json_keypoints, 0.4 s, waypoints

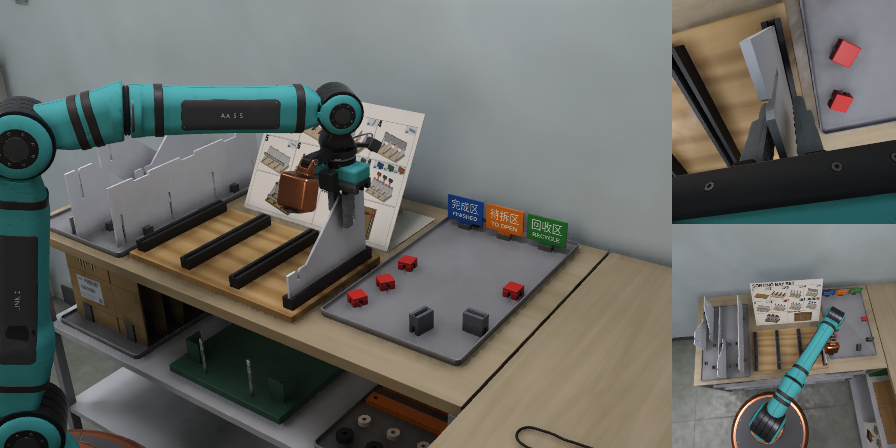R 482 -499 134, 0 1 -100, -20 -98 -1, 19. Base. Camera -789 -1164 827, 79 42 -44, 45 -89 -5
{"arm": {"points": [482.8, -500.1, 253.5, 486.4, -480.5, 133.6, 478.5, -518.3, 133.5]}, "base": [0.0, 0.0, 0.000]}

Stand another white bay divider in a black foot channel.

{"arm": {"points": [482.9, -500.3, 259.0, 486.4, -481.0, 139.1, 478.6, -518.7, 139.0]}, "base": [0.1, 0.1, 0.000]}
